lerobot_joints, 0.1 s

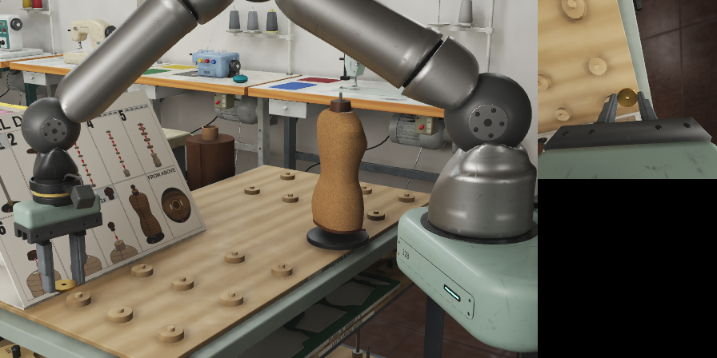R joints 30 53 28 85 -30 49 69, 628 -119 72, 1 0 -100, 87 50 1, 35. Torso joints 570. Base. Camera 580 881 492, -24 -93 -27, -97 25 -1
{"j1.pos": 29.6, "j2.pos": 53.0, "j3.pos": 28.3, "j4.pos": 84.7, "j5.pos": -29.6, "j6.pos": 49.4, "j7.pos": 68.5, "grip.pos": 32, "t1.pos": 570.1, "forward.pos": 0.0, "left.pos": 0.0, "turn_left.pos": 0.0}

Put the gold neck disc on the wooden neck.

{"j1.pos": 33.8, "j2.pos": 47.6, "j3.pos": 30.9, "j4.pos": 90.0, "j5.pos": -29.2, "j6.pos": 50.4, "j7.pos": 67.7, "grip.pos": 27, "t1.pos": 570.3, "forward.pos": 0.0, "left.pos": 0.0, "turn_left.pos": 0.0}
